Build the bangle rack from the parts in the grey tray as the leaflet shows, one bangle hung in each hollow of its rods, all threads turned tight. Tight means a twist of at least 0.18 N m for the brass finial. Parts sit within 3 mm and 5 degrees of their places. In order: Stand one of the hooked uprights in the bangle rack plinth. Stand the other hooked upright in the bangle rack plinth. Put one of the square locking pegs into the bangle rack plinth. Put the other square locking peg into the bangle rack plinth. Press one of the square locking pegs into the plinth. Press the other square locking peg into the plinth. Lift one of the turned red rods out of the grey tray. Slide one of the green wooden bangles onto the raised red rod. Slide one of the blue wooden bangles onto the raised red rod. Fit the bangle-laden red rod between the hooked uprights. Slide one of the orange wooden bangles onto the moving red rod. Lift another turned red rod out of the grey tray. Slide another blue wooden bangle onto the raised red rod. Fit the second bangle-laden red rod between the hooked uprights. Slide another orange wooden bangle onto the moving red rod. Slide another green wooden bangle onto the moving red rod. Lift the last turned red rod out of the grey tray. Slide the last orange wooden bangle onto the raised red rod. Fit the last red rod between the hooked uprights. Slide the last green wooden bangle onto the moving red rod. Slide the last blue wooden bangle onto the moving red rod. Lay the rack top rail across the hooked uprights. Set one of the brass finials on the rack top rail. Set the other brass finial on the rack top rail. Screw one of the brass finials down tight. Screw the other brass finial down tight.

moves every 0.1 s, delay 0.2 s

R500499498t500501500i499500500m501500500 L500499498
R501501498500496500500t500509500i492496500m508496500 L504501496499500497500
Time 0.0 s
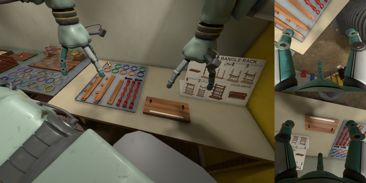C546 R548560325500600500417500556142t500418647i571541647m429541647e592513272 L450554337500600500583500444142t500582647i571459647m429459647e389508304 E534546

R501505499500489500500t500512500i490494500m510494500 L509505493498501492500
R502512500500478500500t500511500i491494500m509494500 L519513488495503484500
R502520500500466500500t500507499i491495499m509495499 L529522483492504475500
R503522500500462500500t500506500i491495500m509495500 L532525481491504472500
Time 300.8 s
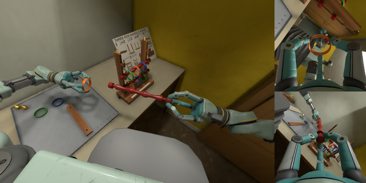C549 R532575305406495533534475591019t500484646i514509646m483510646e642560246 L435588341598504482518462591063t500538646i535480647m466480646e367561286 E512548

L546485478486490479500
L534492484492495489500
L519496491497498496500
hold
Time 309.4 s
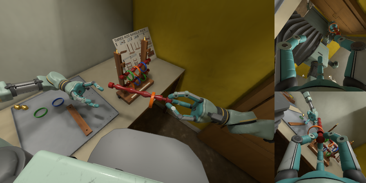C549 R532575305406495533534475591019t500484646i514509646m483510646e642560246 L447593322590521463543465584086t500551646i544474647m456474647e366557285 E512548

Rt499522488 L428506503525513535500
Rt499522488 L429507502525513535500
Rt499522488 L429507503525513535500
Rt499522488 L429508502525513534500
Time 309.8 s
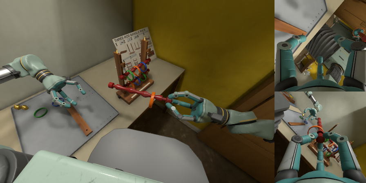C549 R532576305406495533534475591019t500484646i514509646m483510646e642560246 L420598323567565464568466565086t500551646i544474647m456474647e362553277 E512548

Rt498522488 L430507502525513534500
Rt498522488 L430510502524513533500
Rt498522488e499500501 L432514502522512530500e494506470
Rt498522488 L433521502517510524500e495508472
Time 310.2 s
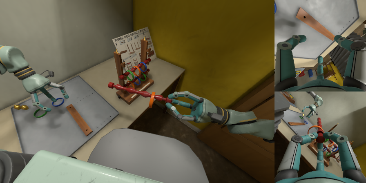C549 R532576305406495533534475591019t500484646i514509646m483510646e642560246 L394602325529594482587482545086t500551646i544474647m456474647e359551269 E512548

Rt498522488 L437529502511506515500e497508478
Rt498522488 L440536502506503508500e498504486
Rt498522488 L443539502e500503496
Rt498522488 L451535501e500502502
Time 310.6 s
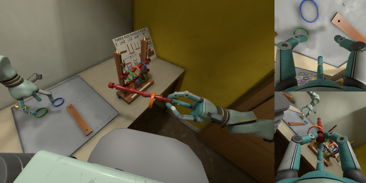C549 R532576306406495533534475591019t500484646i514509646m483510646e642560247 L369611326502600499594498534086t500551646i544474647m456475647e357554258 E512548

Rt498522488 L463527500e501502505
Rt498522487m530482478 L477517500
Rt498522487
Rt498522488 L497501499500500501500
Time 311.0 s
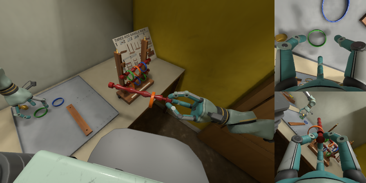C549 R532575306406495533534475591019t500484646i514509646m483510646e642560246 L352623327501600500594499533086t500551646i544474647m456475647e357554257 E512548

Rt498522488m529482479
Rt498522488 L501498499
Rt498522488m530482479
Rt498522487
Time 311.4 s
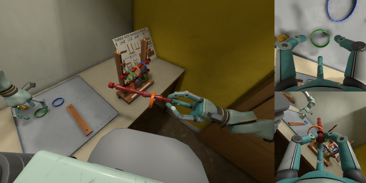C549 R532576306406495533534475591019t500484646i514509646m483510646e642560246 L350625327500600500594500533086t500551646i544474647m456475647e357555258 E512548

Rt498522487
Rt498522488 L502497499
Rt498522488 L503497499
Rt498522488
Rt498522488
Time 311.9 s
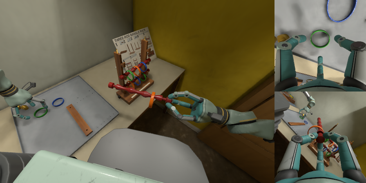C549 R532576306406495533534475591019t500484646i514509646m483510646e642560246 L351624327500600500594500533086t500551646i544474647m456475647e357555258 E512548

Rt498522488
Rt498522487
Rt498522487 L500499499t500496500i497502500m503502500
R501499499500500500500t498522487 L500504500t500495500i496503500m504502500
R501498498500500499500t498522488 L500509501m504502500
Rt498522488 L500515501501500500500t500497500i496502500m504502500
Rt498522488 L500517501t500499500i499501500m502501500
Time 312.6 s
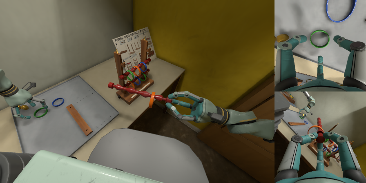C549 R532576306406495533534475591019t500484646i514509646m483510646e642560246 L351625327500600500594500533081t500548646i542476647m458476647e357555258 E512548

Rt498522488m530483479 L501516500
Rt498522488 L501512499
Rt498522487 L501507499
Rt498522487 L500502499
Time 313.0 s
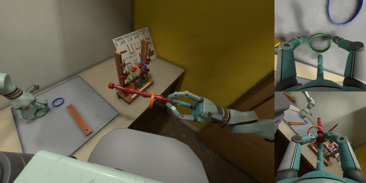C549 R532575305406496533533475591019t500484646i514509646m483510646e642559246 L351631328500600500594500533075t500546646i539478647m461477647e358555260 E512548

Rt498522487
Rt498522488
Rt498521488 Li500499500
Rt498521488 Lt500497500i497501500m503502500
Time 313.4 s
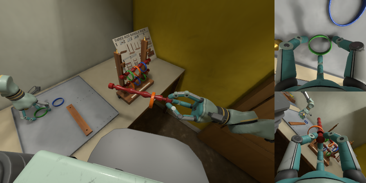C549 R532575305406496533533475591019t500484646i514509646m483510646e642559246 L351633328500600500594500533075t500546646i539478647m461477647e358555260 E512548

R500499499t498522488 Lt500495500i495502500m504502500
Rt498522488
Rt498522488 Lt500495500i496502500m504502500
Rt498521488 Lt500496500i496503500m504502500
Rt498522488 Lt500495500i496503500m504502500
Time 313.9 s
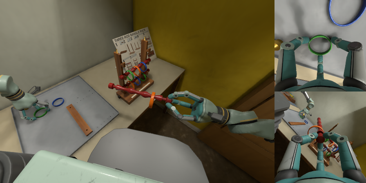C549 R532575305406496533533475591019t500484646i514509646m483510646e642559246 L351633328500600500594500533068t500541646i536479647m463479646e358555260 E512548

Rt498522488 Lt500499500i498501500m502501500
Rt498522488 Lt500496499i493504498m507504499
Rt498522488 Lt500492498i489507497m511507497
Rt498522488 Lt500491498i488507497m512507497
Rt498522488 L501498499
Rt498522488 L501492499
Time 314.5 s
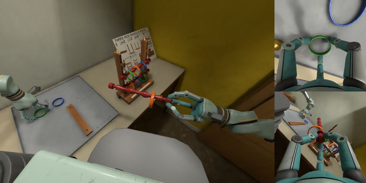C549 R532575305406496533533475591019t500484646i514509646m483510646e642559246 L351633328500600500594500533063t500538646i534480646m464479646e358555260 E512548

Rt498522488 L501484499
Rt498522488 L507472500498499497500
Rt498522488 L515463500496498493500
Rt498522488 L531459501491494484500
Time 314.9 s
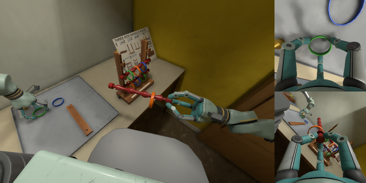C549 R532575305406496533533475591019t500484646i514509646m483510646e642559246 L351630328500600500594500533063t500538646i534481646m464480646e358555259 E512548

Rt498522488i471484478 L546461502486491476500
Rt498522488m530482479 L560464504482488468500
Rt498522488m530482478 L567467504480486464500
Rt498522488 L570468504479485463500
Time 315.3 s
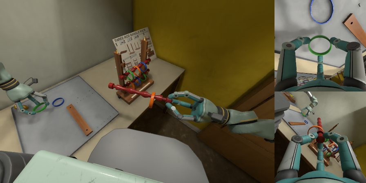C549 R532575306406496533533475591019t500484646i515508646m483510646e642559246 L363617328522597489590485542063t500538646i534481646m464480646e358553263 E512548

Rt498522488 L571469503479485463500
Rt498522488 L571469502479486463500
Rt498522488 L571470502479486463500
Rt498522488 L571470501479486462500
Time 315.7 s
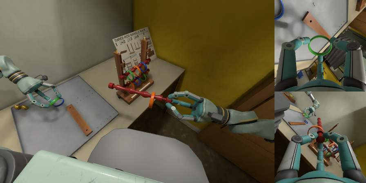C549 R532575305406496533533475591019t500484646i515508646m483510646e642559246 L389605329564572475567462563063t500538646i534481646m464480646e361553274 E512548

Rt498522488 L571471501479485462500
Rt498522488 L572471501479484462500
Rt498522488 L573471501479484463500e501505503
Rt498522488e500502501 L573471500479485463500e502505506
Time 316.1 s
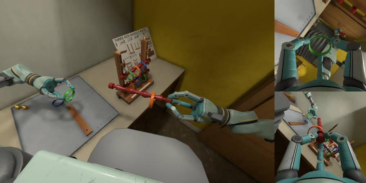C549 R532575305406496533533475591019t500484646i515508646m483510646e642559246 L416594330593528475535457583063t500538646i534481646m464480646e362555278 E512548

Rt498522488 L573472500479485464500
Rt498522488 L570476498481486468500
Rt498522488 L565480496484488474500
Rt498522488 L551487493489492483500
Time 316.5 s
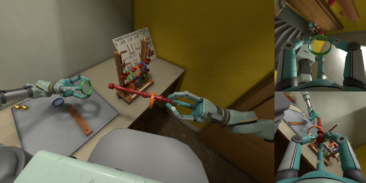C549 R532576305406496533533475591019t500484646i515508646m483510646e642559246 L442582332597480491503472596063t500538646i534481646m464480646e363557280 E512548

Rt498522488 L536493492494496491500
Rt498522488 L519497494
Rt498522488 L508498496
Rt498522488
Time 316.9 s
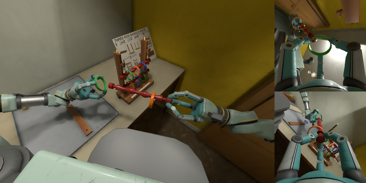C549 R531575305406496533533475591019t500484646i515508646m483510646e642559246 L458577330591460504490485598063t500538646i534481646m464480646e365560285 E512548

Rt498522488
Rt498522488
Rt498522488
Rt498522488
Rt498522488
Rt498522488 L500499498
Rt498522488
Rt498522488
Rt498522488 L500499499i489505498m511507498
Rt498522488i471485478
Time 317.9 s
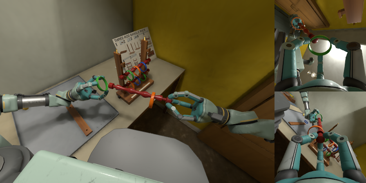C549 R532575305406496533533475591019t500484646i515508646m483510646e642559246 L459577330591460504490485598063t500538646i534481646m464480646e366561285 E512548

Rt498522488
Rt498522488 L503499498
Rt498522488 L511499495
Rt498522488 L522499492500500499500
Rt498522488 L536500487e510506518
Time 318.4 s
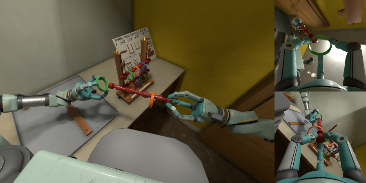C549 R532575305406496533533475591019t500484646i515508646m483510646e642559246 L459577330591460504490485598063t500538646i533480647m464480646e366561285 E512548

Rt498522488 L546500485e514508524
Rt498522488 L551500483500499500500e517509527
Rt498522488 L553500482
Rt498522488 L552501481500500500500
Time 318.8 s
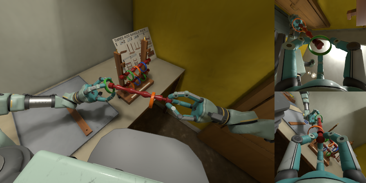C549 R532575305406496533533475591019t500484646i515508646m483510646e642559246 L470578326591459504489485598063t500538646i533480647m464480646e369563290 E512548

Rt498522488 L550501482500503501500
Rt498522488 L545502485500508502500
Rt498522488 L538503489500513503500
Rt498522488 L528505493501517504500e528497531
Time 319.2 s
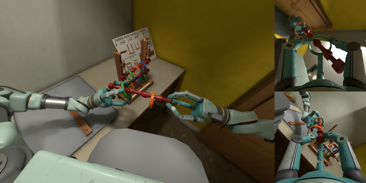C549 R531576305406496533533475591019t500484646i515508646m483510646e642559246 L489578320591458503490486598063t500538646i533480647m464480646e376568300 E512548

Rt498522488 L519506495501516504500e524493526
Rt498522488 L510506497501511503500i490506498e517494518
Rt498522488 L505505498
Rt498522488 L501504498500502500500
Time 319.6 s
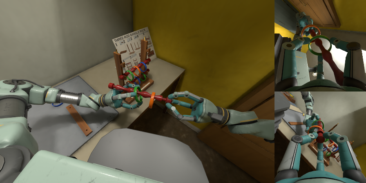C549 R531576305406496533533475591019t500484646i515508646m483510646e642559246 L500580317592462487508485599063t500538646i533480647m464480646e386569310 E512548

Rt498522488
Rt498521488m529482479
Rt498521488
Rt498522488
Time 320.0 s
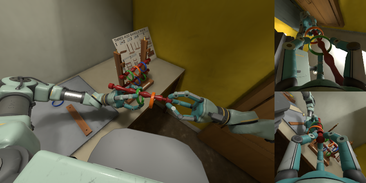C549 R531575305406496533533475591019t500484646i515508646m483510646e642559246 L501582316591463482513485598063t500538646i533480647m464480646e388569313 E512548

Rt498522488m530482478
Rt498522488
Rt498521488m529482479
Rt498522488
Rt498522488 L499499499
Rt498522488m530482478
Rt498521488
Rt498521488m529482479
Rt498522488
Rt498522488
Rt498521488 Lt500493498i492505498m509505498
Rt498521488 Lt500497499i497502499m503502499
Rt498522488m530482478 Lt500501500i501500500m499500500
Rt498522488 Lt500502500i502499500m498499500
Rt498521488m530482479 Lt500503500i502499500m498499500
Rt498521488m529482479
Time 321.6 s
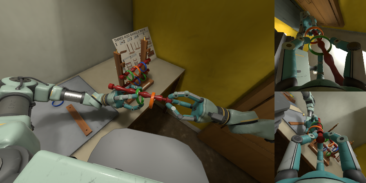C549 R531575305406496533533475591019t500484646i514509646m483510646e642559246 L501582316591463482513485598065t500539646i534480647m463479646e388569313 E512548

Rt498521488 Lt500501500i501499500
Rt498522488m530482478 Lt500501500i501499500m501500500
Rt498522488
Rt498522488m530482479
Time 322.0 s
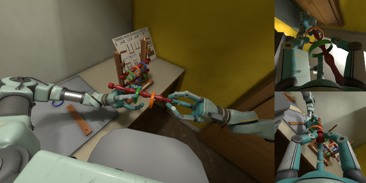C549 R531575305406496533533475591019t500484646i514509646m483509646e642559246 L501582316591463482513485598069t500542646i536479647m462479646e388569313 E512548

Rt498521488m529482479
Rt498521488
Rt498522488
Rt498522488m530482478 Lt500503500i503499500m498499500
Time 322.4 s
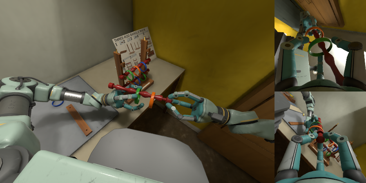C549 R531575305406496533533475591019t500484646i514509646m483510646e642559246 L501582316591463482513485598070t500543646i537479647m462479646e388569313 E512548

Rt498521488
Rt498521488m530482479 Li502499500
Rt498522488
Rt498522488
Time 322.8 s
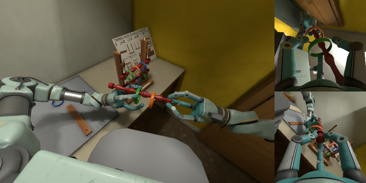C549 R531575305406496533533475591019t500484646i514509646m483509646e642559246 L501582316591463482513485598073t500545646i538478647m461478646e388569313 E512548

Rt498521488
Rt498521488
Rt498521488
Rt498522488 Lt500503500i503498500m498498500
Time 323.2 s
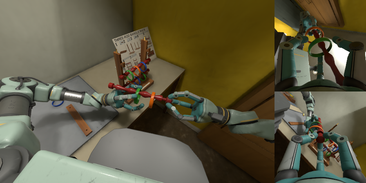C549 R531575305406496533533475591019t500484646i514509646m483510646e642559246 L501582316591463482513485598074t500545646i539478647m461478646e388569313 E512548

Rt498522488 L500500499t500506500i505497500m495497500
Rt498521488
R500499499500500501500t498521488 L497502500
Rt498521488 L492504501
